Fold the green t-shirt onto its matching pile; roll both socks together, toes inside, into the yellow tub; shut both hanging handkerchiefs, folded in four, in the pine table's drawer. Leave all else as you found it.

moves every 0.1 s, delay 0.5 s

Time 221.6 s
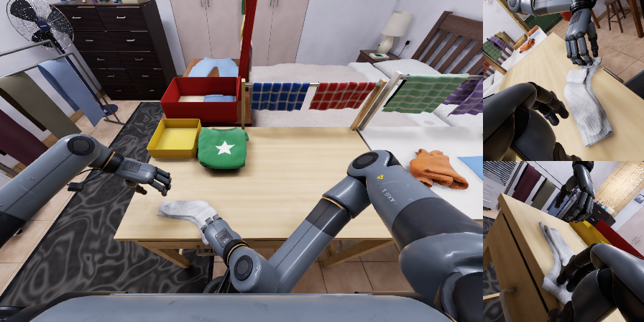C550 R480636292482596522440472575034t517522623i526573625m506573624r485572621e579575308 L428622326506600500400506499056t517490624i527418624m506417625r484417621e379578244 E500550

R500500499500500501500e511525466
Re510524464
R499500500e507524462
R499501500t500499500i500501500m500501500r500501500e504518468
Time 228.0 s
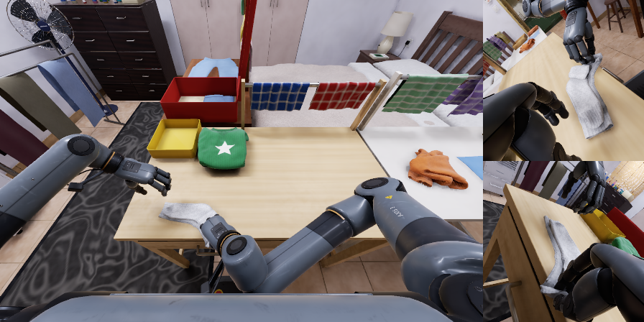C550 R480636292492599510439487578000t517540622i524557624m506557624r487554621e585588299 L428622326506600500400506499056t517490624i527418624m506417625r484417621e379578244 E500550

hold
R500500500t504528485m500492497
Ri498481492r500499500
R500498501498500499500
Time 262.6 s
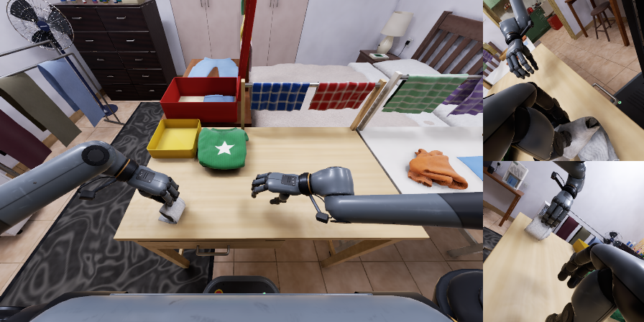C550 R521623321464593511412463529049t517514624i527580625m506580625r484580621e625544269 L441621316504600499401504509000t517455620i525440625m506440624r487444621e375565245 E500550

hold
hold
hold
hold
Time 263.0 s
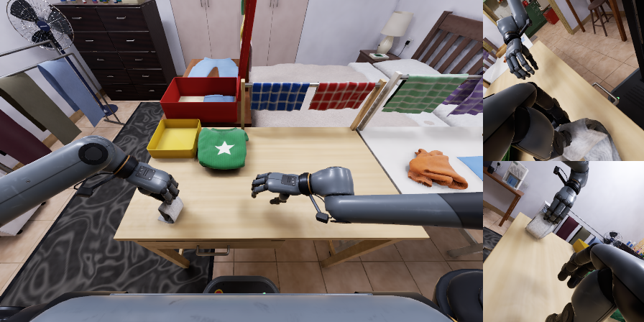C550 R521623321464593511412463529049t517514624i527580625m506580625r484580621e625544269 L441618316500600500400500509000t517455621i525440625m506440624r487446621e375563245 E500550

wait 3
L500497500
L499494500
L499493501
L500492501
L500492500
L500494500
L500497500
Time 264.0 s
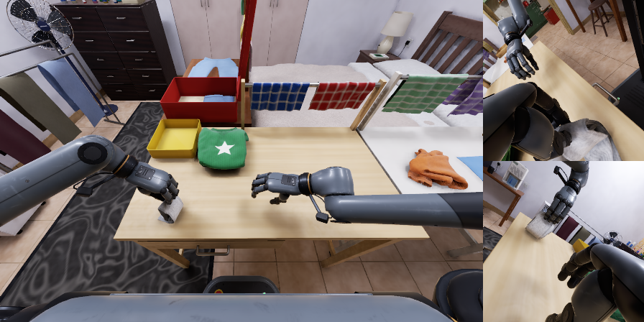C550 R521623321464593511412463529049t517514624i527580625m506580625r484580621e625544269 L441617316500600500400500509000t517455621i525440625m506440624r487446621e375562245 E500550

hold
hold
hold
L498501500499499495500
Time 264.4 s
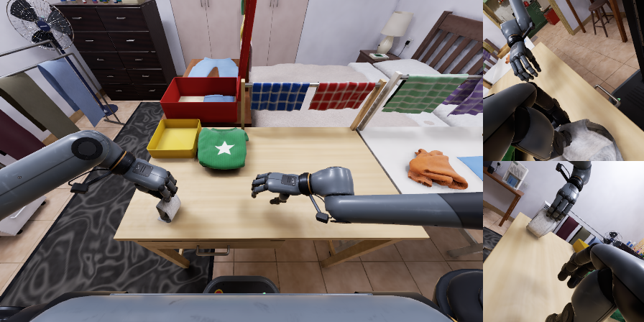C550 R521623321464593511412463529049t517514624i527580625m506580625r484580621e625544269 L441614317500600500400500509000t517455621i525440625m506440624r487446621e374561245 E500550

L495503500499499489500
L493505500499500487500
L491507501499500488500m500511495e503514493
L491509501499500488500e503513494
L491510501499500488500
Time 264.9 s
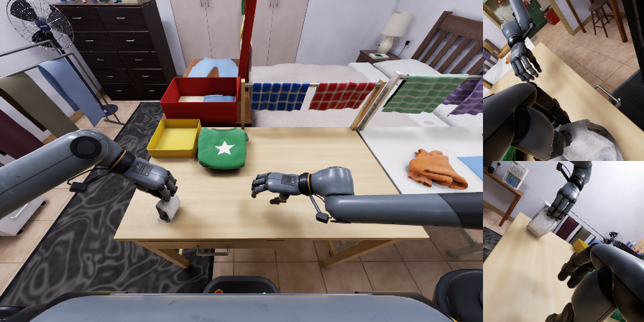C550 R521623321464593511412463529049t517514624i527580625m506580625r484580621e625544269 L441613317501600500400501509000t517455621i525440625m506440624r487446621e374561245 E500550

L490510500499500488500
L490510500499500488500
L490510500499501487500
L490510500498501487500
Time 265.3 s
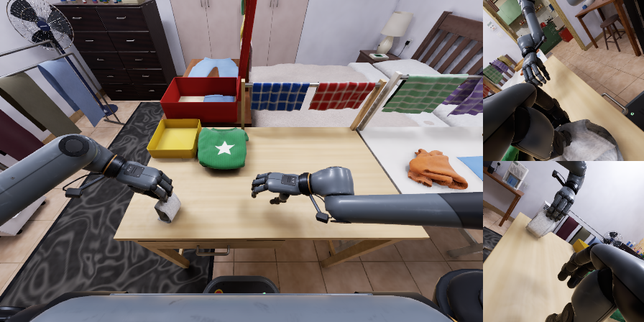C550 R521623321464593511412463529049t517514624i527580625m506580625r484580621e625543269 L439616317520598499402520508000t517455621i525440625m506440625r487446621e376567241 E500550

L490510501498500488500
L491510501499500488500
L491510500499500487500r500501500
L491510500499500487500
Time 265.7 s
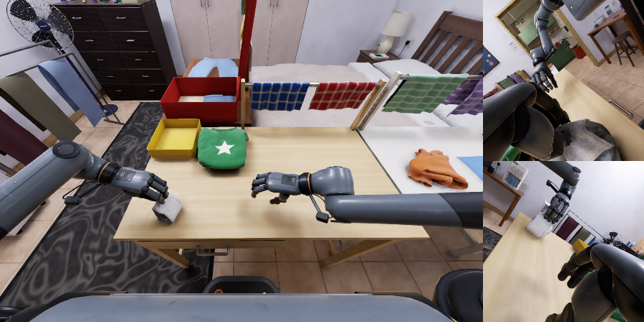C550 R521622321464593511412463529049t517514624i527580625m506580625r484580621e625543269 L435620317538592497408538508000t517455620i525439625m506440625r487446621e378574239 E500550

L493509500499500487500
L496508500498500488500
L501505500499500493500
L506503500
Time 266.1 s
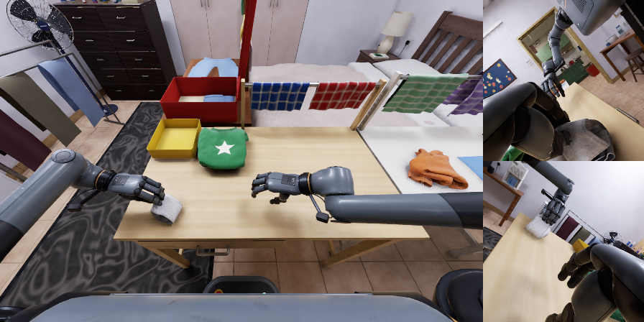C550 R521622321464593511412463529049t517514624i527580625m506580625r484580621e625543269 L431624317556583495417556508000t517455620i525439625m506440625r487446621e381582239 E500550

L509503499
L511503499e500500500
L509502499
L507501500
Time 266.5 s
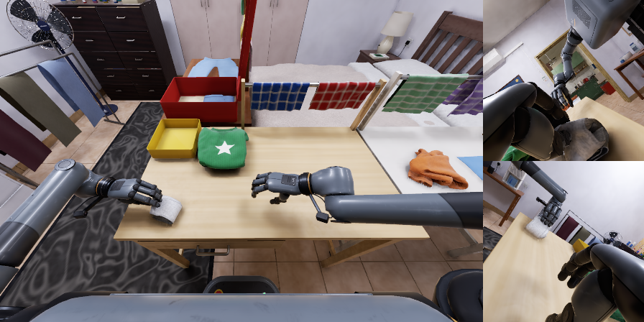C550 R521622321464593511412463529049t517514624i527580625m506580625r484580621e625543269 L429627317570571494429571506000t517454620i525439625m506440625r487447621e385590241 E500550

hold
hold
hold
hold
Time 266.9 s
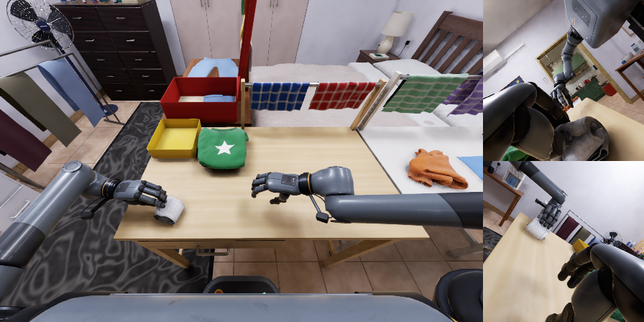C550 R521623321464593511412463529049t517514624i527580625m506580625r484580621e625543269 L433628317570571494430571506000t517454620i525439625m506440625r487447621e386591241 E500550

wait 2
L502496499500500505500
L503491499501500511500
L504485500501500513500
L506482500501500513500
L508481500502500513500
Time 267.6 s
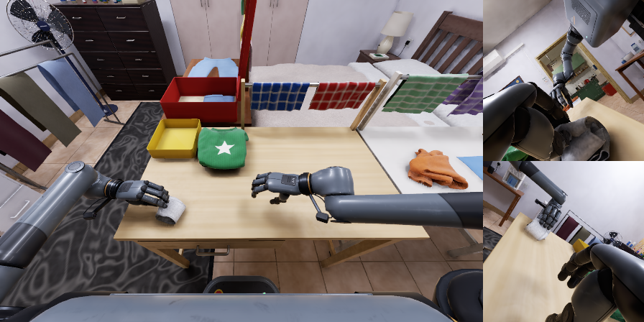C550 R521623321464593511412463529049t517514624i527580625m506580625r484580621e625543269 L435629317570571494429571506000t517454620i525439625m506440625r487447621e386591241 E500550

L509482499502500513500e489477499
L510485499501500512500
L511489498501500512500
L513495499501500512500
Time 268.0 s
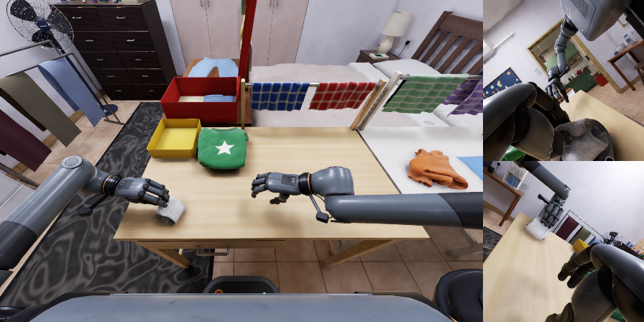C550 R521623321464593511412463529049t517514624i527580625m506580625r484580621e625543269 L435625317560579494421561507000t517454620i525440625m506440625r487447621e383586239 E500550

L516500499501500512500
L519503498501500512500
L521504497502500512500
L522505498502500512500
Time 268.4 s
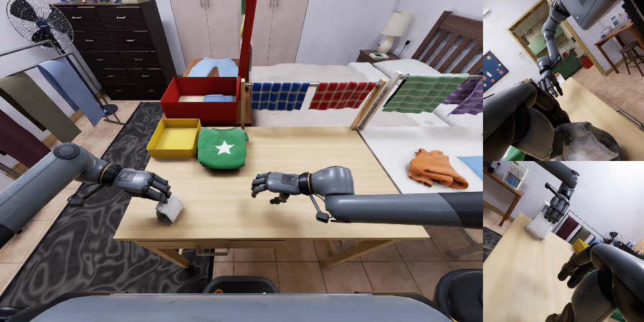C550 R521622321464593511412463529049t517514624i527580625m506580625r484580621e625543269 L439618317543590496410544508000t517454620i525440625m506440625r487447621e378577239 E500550

L521506498501500511500
L519508498501500510500
L517511498501500508500
L517514498501500507500
